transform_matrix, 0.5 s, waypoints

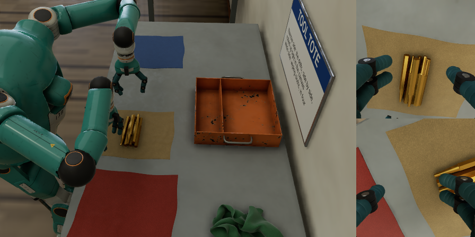R 343 -107 82, 0 0 -100, 35 94 0, 67, tips 0 -47 146, 12 36 147, -12 38 147. L 388 97 135, 0 0 -100, 100 8 0, 66, tips 0 47 146, 12 -36 147, -12 -37 147. Base. Camera 617 -925 1022, -3 70 -71, 100 4 0
right matrix: -0.936 0.353 -0.001 0.343 0.353 0.936 -0.003 -0.107 0.000 -0.003 -1.000 0.082; gripper: 0.067; thumb: 0.000 -0.047 0.146; index: 0.012 0.036 0.147; middle: -0.012 0.038 0.147
left matrix: -0.075 0.997 -0.001 0.388 0.997 0.075 -0.004 0.097 -0.004 -0.001 -1.000 0.135; gripper: 0.066; thumb: 0.000 0.047 0.146; index: 0.012 -0.036 0.147; middle: -0.012 -0.037 0.147
base: 0.000 0.000 0.000

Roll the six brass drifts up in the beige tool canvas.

right matrix: -1.000 -0.021 -0.006 0.337 -0.020 1.000 -0.004 -0.105 0.006 -0.004 -1.000 0.080; gripper: 0.037; thumb: 0.000 -0.029 0.146; index: 0.012 0.026 0.147; middle: -0.012 0.025 0.147
left matrix: -0.091 0.996 -0.001 0.363 0.996 0.091 -0.006 0.091 -0.006 -0.002 -1.000 0.115; gripper: 0.038; thumb: 0.000 0.030 0.146; index: 0.012 -0.025 0.147; middle: -0.012 -0.026 0.147
base: 0.001 0.000 0.000
